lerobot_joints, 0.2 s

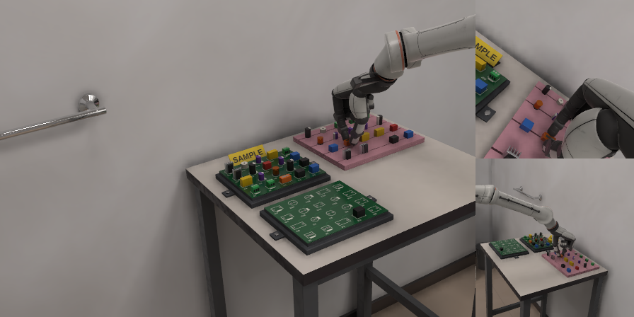R joints 5 34 77 1 34 -21, 834 -27 41, 5 1 -100, 100 3 5, 0, tips 22 52 176, 23 80 178, 9 64 89, -14 60 80, -31 59 73. Torso joints 348. Base. Camera -234 803 654, 81 -39 -44, -46 -88 -8
{"j1.pos": 5.0, "j2.pos": 34.4, "j3.pos": 76.9, "j4.pos": 0.5, "j5.pos": 33.9, "j6.pos": -21.4, "grip.pos": 0, "thumb_x.pos": 21.5, "thumb_y.pos": 52.2, "thumb_z.pos": 176.1, "index_x.pos": 22.8, "index_y.pos": 80.0, "index_z.pos": 177.9, "middle_x.pos": 9.3, "middle_y.pos": 64.2, "middle_z.pos": 89.3, "ring_x.pos": -14.2, "ring_y.pos": 60.2, "ring_z.pos": 80.0, "little_x.pos": -31.3, "little_y.pos": 59.1, "little_z.pos": 72.5, "t1.pos": 347.8, "forward.pos": 0.0, "left.pos": 0.0, "turn_left.pos": 0.0}

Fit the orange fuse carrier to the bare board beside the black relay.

{"j1.pos": 4.7, "j2.pos": 32.4, "j3.pos": 76.6, "j4.pos": -1.1, "j5.pos": 36.5, "j6.pos": -20.9, "grip.pos": 0, "thumb_x.pos": 23.1, "thumb_y.pos": 64.1, "thumb_z.pos": 172.2, "index_x.pos": 24.6, "index_y.pos": 68.8, "index_z.pos": 174.1, "middle_x.pos": 9.2, "middle_y.pos": 64.3, "middle_z.pos": 89.2, "ring_x.pos": -14.4, "ring_y.pos": 60.6, "ring_z.pos": 79.8, "little_x.pos": -30.7, "little_y.pos": 59.1, "little_z.pos": 72.4, "t1.pos": 347.8, "forward.pos": -0.1, "left.pos": 0.0, "turn_left.pos": 0.0}
